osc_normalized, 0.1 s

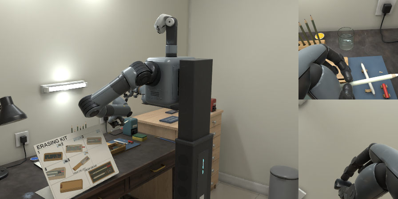R 610 -217 326, 73 -15 -67, 68 3 73, 2, tips 18 33 123, 24 58 125, 6 45 63, -14 43 57. L 452 6 163, -4 -55 -83, -94 -27 23, 0, tips 17 -35 108, 24 -52 110, 6 -45 63, -14 -43 57. Base. Camera -901 1301 696, 64 -75 -19, -76 -65 0

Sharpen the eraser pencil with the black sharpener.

[0.000, 0.000, 0.000, 0.000, 0.000, 0.000, 0.99, 0.000, 0.000, 0.000, 0.000, 0.000, 0.000, 0.000, 0.000, 0.000, 0.000, 0.000, 0.000, 0.106, -0.027, 0.070, -0.040, 0.020, -0.031, 0.99, 0.000, 0.000, 0.000, 0.000, 0.000, 0.000, 0.000, 0.000, 0.000, 0.000, 0.000, 0.000, 0.000, 0.000, 0.000]
